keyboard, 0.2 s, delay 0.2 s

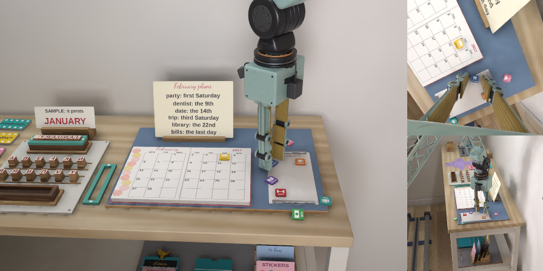R 133 587 868, 0 100 -1, 64 0 76, 44. Base. Camera 622, -3 52 86, 100 5 0

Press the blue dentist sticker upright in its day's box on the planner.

> x25
